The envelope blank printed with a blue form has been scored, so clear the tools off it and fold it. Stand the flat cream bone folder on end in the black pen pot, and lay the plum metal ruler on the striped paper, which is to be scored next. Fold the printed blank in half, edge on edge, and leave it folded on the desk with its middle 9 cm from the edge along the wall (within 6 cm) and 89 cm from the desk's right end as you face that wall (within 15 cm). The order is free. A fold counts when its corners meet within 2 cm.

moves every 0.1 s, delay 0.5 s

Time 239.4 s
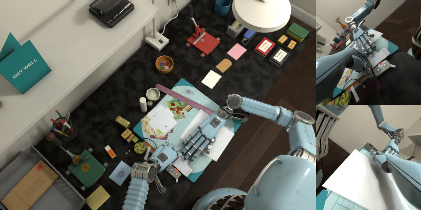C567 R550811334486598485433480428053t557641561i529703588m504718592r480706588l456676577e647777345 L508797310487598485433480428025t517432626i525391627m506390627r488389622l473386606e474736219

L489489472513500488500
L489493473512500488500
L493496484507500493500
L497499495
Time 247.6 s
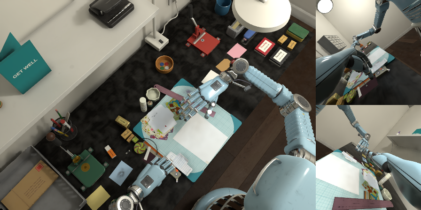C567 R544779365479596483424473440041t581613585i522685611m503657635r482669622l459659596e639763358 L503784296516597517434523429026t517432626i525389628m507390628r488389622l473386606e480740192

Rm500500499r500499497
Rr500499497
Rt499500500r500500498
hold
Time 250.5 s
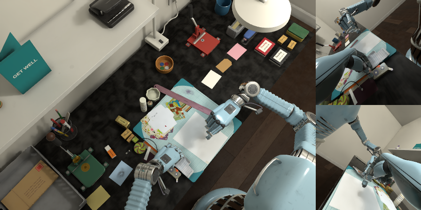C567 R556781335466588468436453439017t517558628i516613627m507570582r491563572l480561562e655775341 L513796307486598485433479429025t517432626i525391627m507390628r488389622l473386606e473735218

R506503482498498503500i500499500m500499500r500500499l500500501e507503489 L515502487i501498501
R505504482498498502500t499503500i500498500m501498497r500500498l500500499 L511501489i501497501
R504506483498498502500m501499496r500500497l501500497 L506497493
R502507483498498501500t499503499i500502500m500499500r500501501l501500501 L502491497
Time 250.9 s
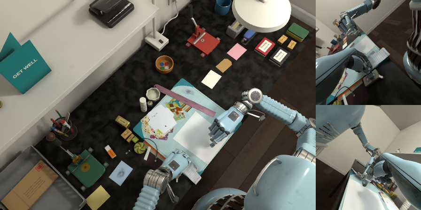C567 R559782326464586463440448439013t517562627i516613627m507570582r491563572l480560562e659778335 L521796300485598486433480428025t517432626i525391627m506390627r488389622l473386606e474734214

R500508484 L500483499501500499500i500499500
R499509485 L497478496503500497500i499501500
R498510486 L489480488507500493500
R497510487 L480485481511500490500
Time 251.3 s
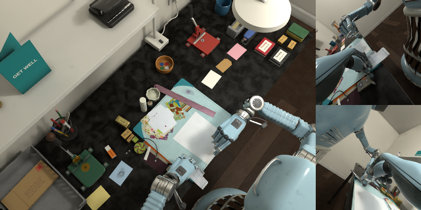C567 R561784318461583459444444439011t517563627i516611627m507570581r491562569l479561560e661780330 L525796296486598485433479429026t517432626i525389628m507390628r488389622l473386606e474733211

R496511487 L476487479512500489500
R496511488 L475488479512500488500
R497511489 L476489480511500489500
R497509489 L478490481510500490500
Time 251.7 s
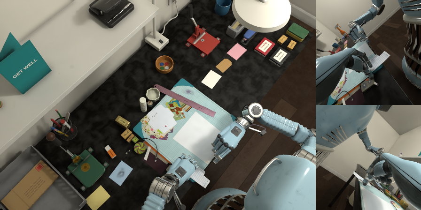C567 R561788311462582458444443440010t517565627i516613627m506570581r491563572l480560563e662782326 L524788294491599491432487428026t517432626i525389628m507390628r488389622l473386606e475729204

R498505494 L483493485507500492500
R500502498 L489496491505500495500e505496492
L494498496e502497497
L498499498e501498498
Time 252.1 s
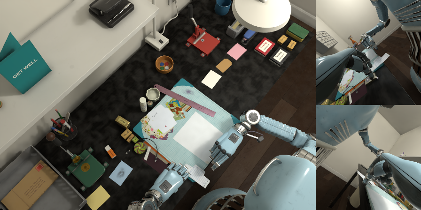C567 R559793306462582458444443439010t517565627i516613627m506570581r491563572l480561563e661785322 L514782286508599510432513428026t517432626i525389628m507390628r488389622l473386606e483725185

L500500499500500500500
hold
hold
R496504496500499501500t500499500
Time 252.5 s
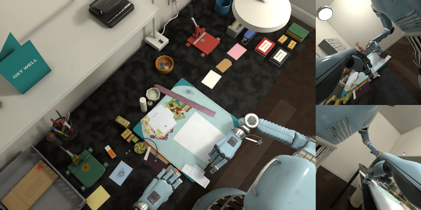C567 R558794304462582458444443439010t517565627i516613627m506570581r491563572l480561563e661786321 L509779282517597518433524429026t517432626i525389628m507390628r488389622l473386606e486724180

R492508491
R489509486500498500500
R487508484500498500500
R485505483500499500500
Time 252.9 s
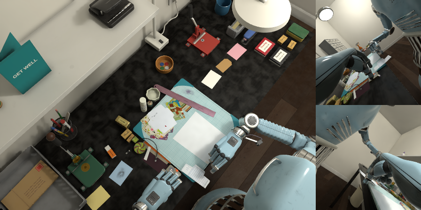C567 R558794304462582458444443439010t517565627i516613627m506570581r491563572l480561563e661786321 L509779282517597518433525429026t517432626i525389628m507390628r488389622l473386606e486724180

R485502482
R487500484
R490500488t499504500i500495500
R494500492t499505501
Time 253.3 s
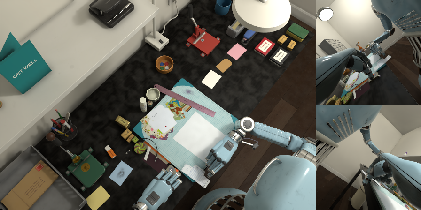C567 R553798298463582457446443438011t517564627i516613627m506569581r491563572l480561563e657789320 L509779282517597518433524429026t517432626i525389628m507390628r488389622l473386606e486724180

R497500496t499505501i500495500
R498501498t499505501i500495500
R499500499t499505499i500495500
R500499499i501495500
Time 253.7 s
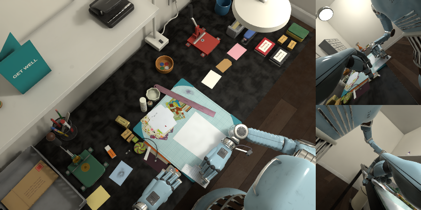C567 R547799292463582457446443438010t517565627i516612627m506569581r491563572l480561563e652792320 L509779282516597518433524429026t517432626i525389628m507390628r488389622l473386606e486724180

R500499499i501495500
R499498499i500495500
R499496499t498503500i500495500
R500494499t498507499i500495500
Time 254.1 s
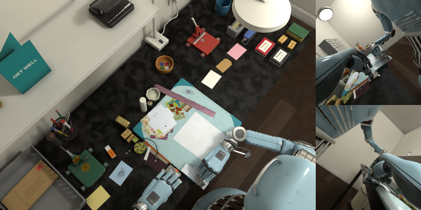C567 R546799290463582457446443438000t518572628i516607628m506568582r491563572l480561563e651793319 L509779282517597518433524429026t517432626i525389628m507390628r488389622l473386606e486724180

R500493499t498505499i500495500
R499493499t498500499i500494499
R499492500t498506498
R500491500i501494499
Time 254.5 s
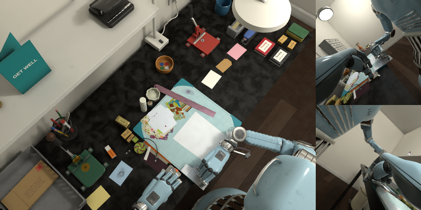C567 R546798290463582457446443438000t518575627i517603628m506567582r491563572l480561563e651793320 L509779282517597518433524429026t517432626i525389628m507390628r488389622l473386606e486724180

R501490499t498496500i501495500
R501488500t498504498
R501486501t498504499i500495500
R501490501t498500500i500495500
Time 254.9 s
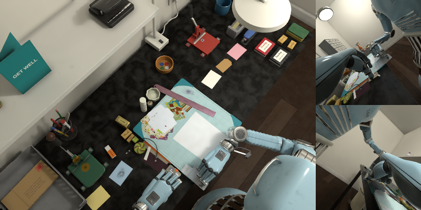C567 R546795290463582457446443438000t518579626i517600628m506568581r491563572l480561563e651792321 L509779282517597518433524429026t517432626i525389628m507390628r488389622l473386606e486724180

Rt498498501i500495500
Rt499505499i501494500
hold
hold
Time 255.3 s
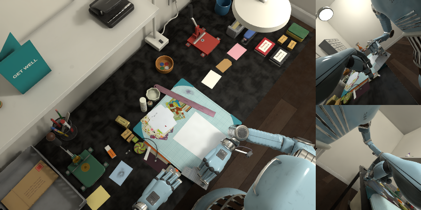C567 R546790290463582457446443438000t518580626i518597628m506569581r491563572l480561563e651791323 L509779282517597518433524429026t517432626i525389628m507390628r488389622l473386606e486724180

Rt499504499i500496499
Rt499505498i501494497m501499497r499500497l501500498
Rt499508497i501491496m501499496r499499496l501500496
hold
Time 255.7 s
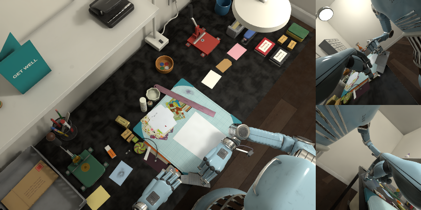C567 R546789290463582457446443438000t518579627i518595629m506569581r491563572l480561563e651791323 L509779282517597518433524429026t517432626i525389628m507390628r488389622l473386606e486724180

Ri501491497r500500496l501500496
Rr500500496l501500497
Rm501499496r500500496l501500497
Rr500500496l500500497
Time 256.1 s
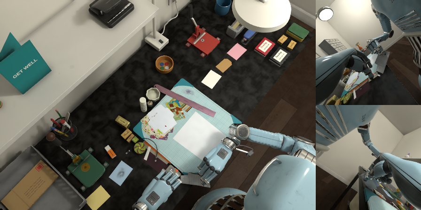C567 R546789290463582457446443438000t518580626i518595628m507569581r491563569l479561561e651791323 L509779282517597518433524429026t517432626i525389628m507390628r488389622l473386606e486724180

Rr500500496l500500497
R501494502r499500496l500500497 L498498498501498500500t499513502i500488500m500488500r500487500l500488500
R502483504r499501497l500501497 L492495495502495499500t500525501i500476499m499481501r500481502l500477500
R501477507 L488493491502492498500t500532500i500467499m499474501r500474502l500467500e510491486
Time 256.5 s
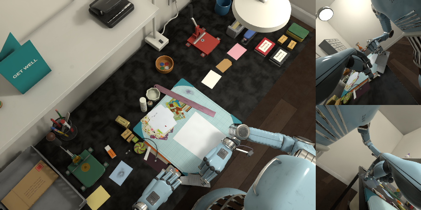C567 R546789290463582457446443438000t518580626i518594628m507568581r491562565l479561556e651791323 L509779282517597518433524429026t517432626i525389628m507390628r488389622l473386606e486724180

R499478511500501500500r500502498l500501498e497496507 L485492489503490497500t500530500i500472500m500469500r500469501l500473498e513489484
R498481515500503500500e498493514 L483491488504489497500t500517500m500475498r500475498e515492483
R494485523500506500500r500502499 L483492490504489497500t500512498i500490499l501498499e517504481
R489489531500510499500r499502499e500497507 L484492492504489498500t500508498l500498498e517510480
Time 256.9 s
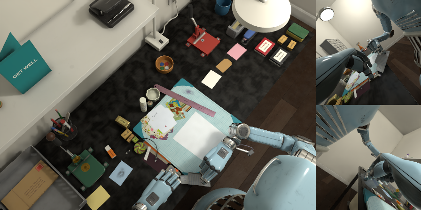C567 R546785291463582457446443438000t518579626i518594628m507568581r490562560l478561552e650790325 L507778281516597520436526427050t516444628i525377628m507378628r488378623l473373607e487722178

R487490537500513499500e500495508 L483492492504487498500e518511480
R485490543501514500500e502496507 L483493492504485498500i500499500m500499500e519513480
R483491546501515500500e498493512 L483493494504485499500t500501499e520516480
R482491547501515499500e497492514 L483493494505485500500e520518482
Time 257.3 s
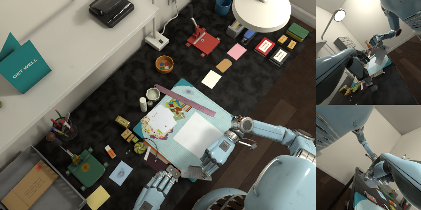C567 R545777298461582459443443441000t518579626i518594628m507568581r491564558l478562551e650787331 L500774277517594528450533420108t516473628i525348628m506346627r488346623l473347606e494720170

R482491547501516499500 L482493495505485499500e520521484
R481491546501516500500 L483493495505484499500t500501500e519518487
R479493546501516500500 L483494495504485499500e518518489
R477495546501516499500 L484494496504486499500e517517490
